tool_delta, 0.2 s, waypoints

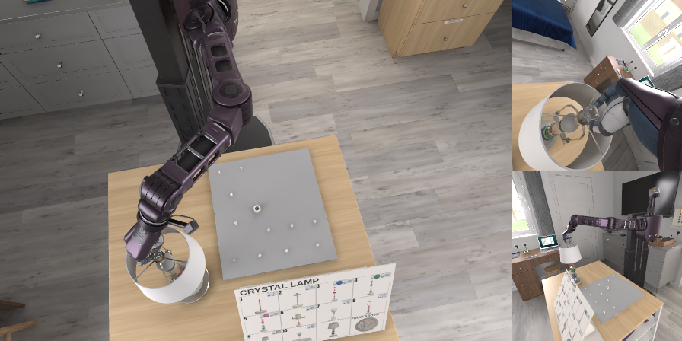R -253 835 187, 0 100 0, -68 0 -73, 13, tips 7 21 104, 13 56 105, 6 38 53, -8 36 47, -18 35 43. Base. Camera 1248, -3 91 42, 100 3 0

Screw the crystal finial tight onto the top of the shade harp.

R501500501500500500509t503491500i501509500m500499502r500500501l500500501 B500500500
